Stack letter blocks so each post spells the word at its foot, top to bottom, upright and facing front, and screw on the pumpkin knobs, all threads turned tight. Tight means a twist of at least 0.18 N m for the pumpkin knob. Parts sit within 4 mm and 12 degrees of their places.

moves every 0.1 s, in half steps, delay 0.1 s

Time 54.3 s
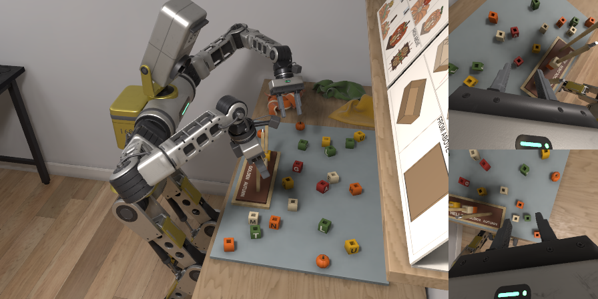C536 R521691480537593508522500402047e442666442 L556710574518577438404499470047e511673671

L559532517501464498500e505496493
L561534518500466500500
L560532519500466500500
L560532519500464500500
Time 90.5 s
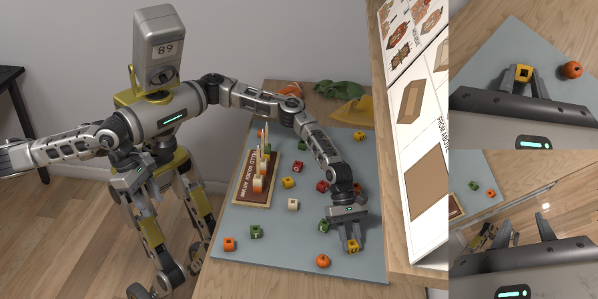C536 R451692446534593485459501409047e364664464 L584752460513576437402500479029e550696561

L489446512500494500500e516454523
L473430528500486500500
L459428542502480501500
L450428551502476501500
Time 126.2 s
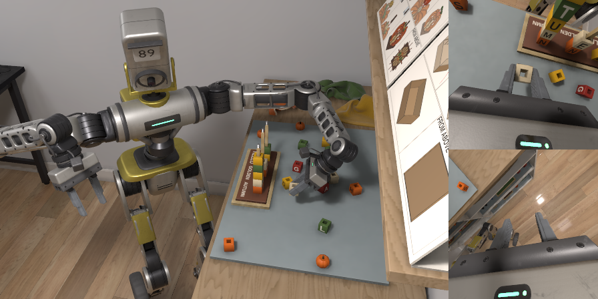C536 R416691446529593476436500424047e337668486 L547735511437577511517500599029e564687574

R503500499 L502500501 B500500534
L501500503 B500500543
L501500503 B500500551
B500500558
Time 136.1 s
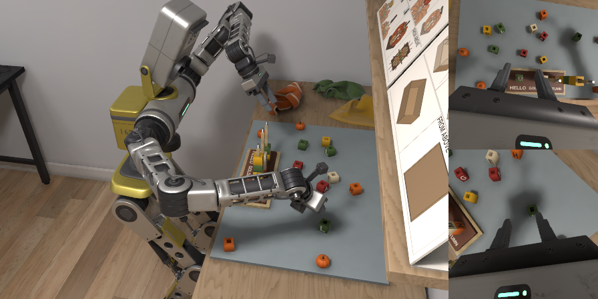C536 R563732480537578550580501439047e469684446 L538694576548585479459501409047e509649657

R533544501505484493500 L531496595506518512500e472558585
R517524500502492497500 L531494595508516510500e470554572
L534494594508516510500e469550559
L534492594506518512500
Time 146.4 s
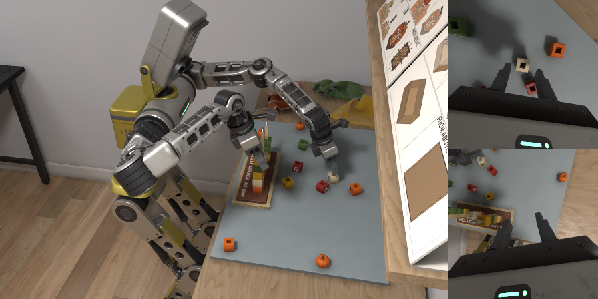C536 R520692485539592507518500402047e442665442 L584739539533594507518500402047e528677596

R497498469
R500498490
hold
hold
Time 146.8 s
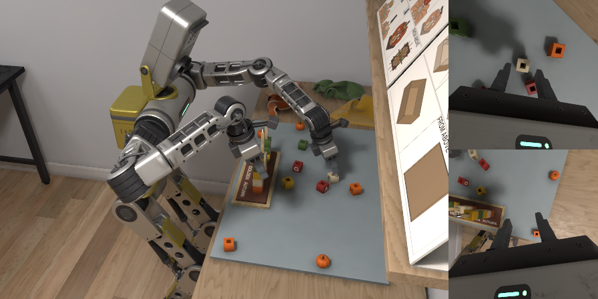C536 R520691479537593508521500402047e440666442 L584739539533594507518500402047e528677596

R500500500500500500500 L504520501500496500500
L510542502500494500500
L512546501500496500500
L507538500500496500500
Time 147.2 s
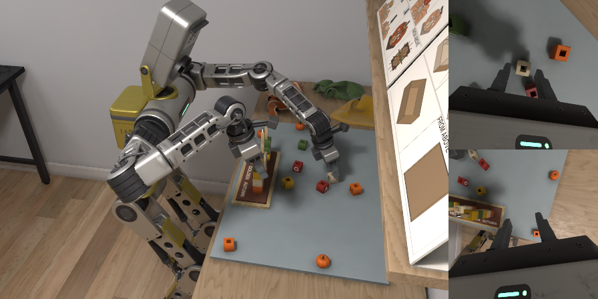C536 R520691479537593508521500402047e440666442 L586746540533594508521500402047e529681595

L503534499
L503530499
L502518501
hold
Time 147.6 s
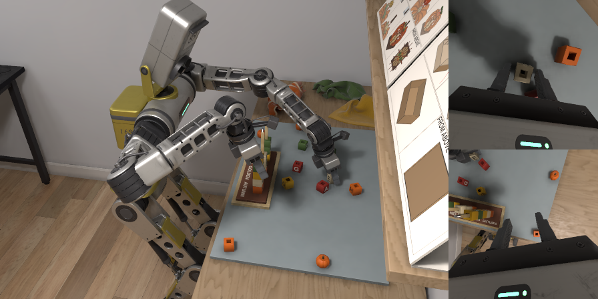C536 R520691479537593508521500402047e440666442 L587752540533594508522500403047e529685593

L500500500
hold
L500500500500500500460
L500500500500500500460
L500500500500500500467
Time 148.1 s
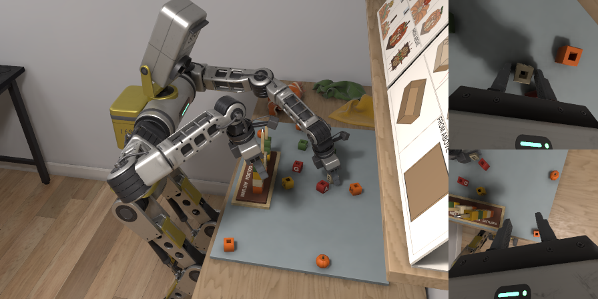C536 R520691479537593508521500402047e440666442 L587752540533594508522500403029e529685593

L500500500
hold
hold
L495472504498502499500
L485442507498504499500e505452528
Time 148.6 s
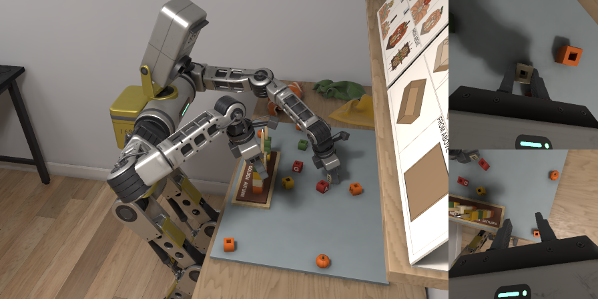C536 R520691479537593508521500402047e440666442 L586750540533594507522500402029e529684595

L470422516500506500500e503432538
L455416522502510501500
L446414528502512501500
L442414531500514500500
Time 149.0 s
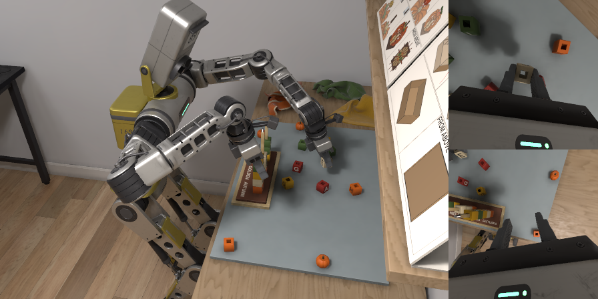C536 R520691479537593508521500402047e440666442 L576730545535594505513500401029e529669606

L439416531499514502500
L436422533501514503500e481442560
L428434537502516501500e477448562
L420444542502520501500e476458569
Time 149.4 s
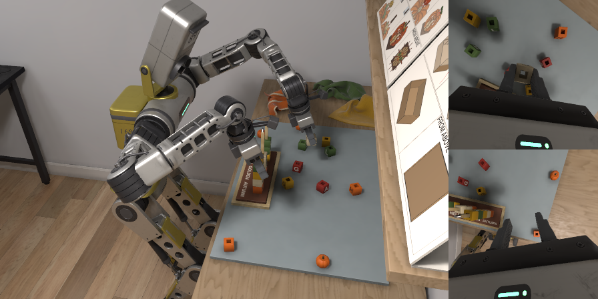C536 R520692479537593508521500402047e440666442 L560713553535594500501500400029e525656621

L416452544500520500500e475466571
L413456544502520501500e472472568
L410462545501520503500e472478565
L413470544501520503500e471484563
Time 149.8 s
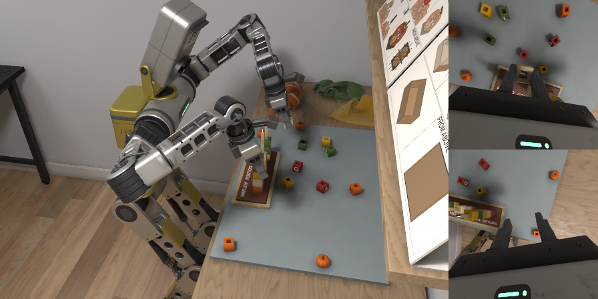C536 R520691479537593508521500402047e440666442 L544705562534594495487500401029e519650636

L427484539502518501500e477490550
L445496527502514501500
L471500514
hold
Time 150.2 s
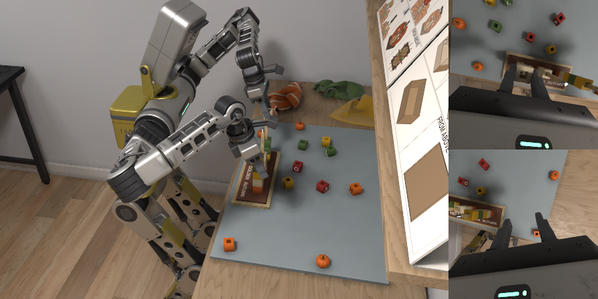C536 R520691479537593508521500402047e440666442 L531703568534594492477500403029e515648644

hold
hold
L498512499
L497524498
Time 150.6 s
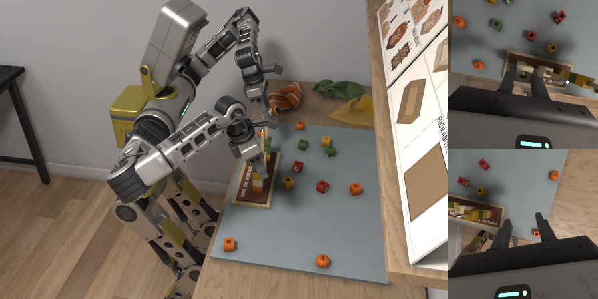C536 R520691479537593508521500402047e440666442 L531705568533594493478500403029e516649644

L498530499
L500532500
L500538500
L500542500
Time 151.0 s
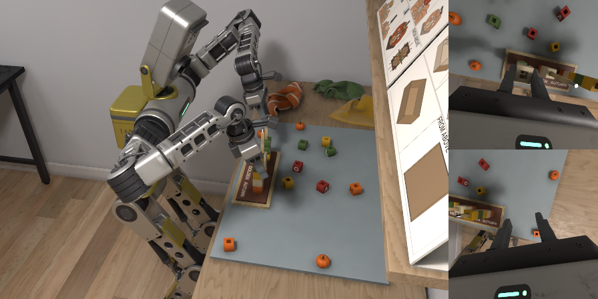C536 R520691479537593508521500402047e440666442 L531711568533594493478500403029e518651643

L500550500
L500556500e512516494
L500548500e509512494
L500532500e508510496
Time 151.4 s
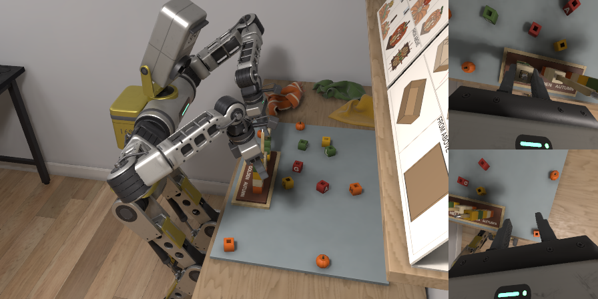C536 R520691479537593508521500402047e440666442 L531723568533594493478500403029e520655642

L500516500
L500506500
hold
hold
L500500500500500500518
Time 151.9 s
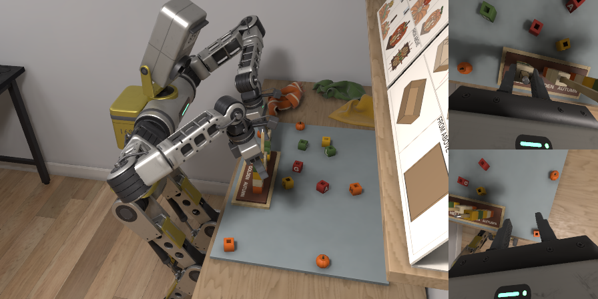C536 R520691479537593508521500402047e440666442 L531725568533594493477500403029e521656641

hold
hold
hold
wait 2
L500474500
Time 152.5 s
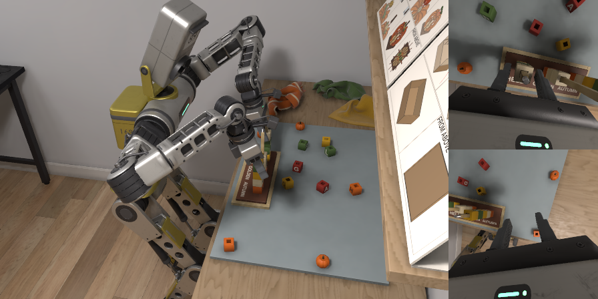C536 R520691479537593508521500402047e440666442 L531724568533594493477500403047e521656641

L502446501
L502424501
L510414502498496499500
L540436506497488493500e483478507
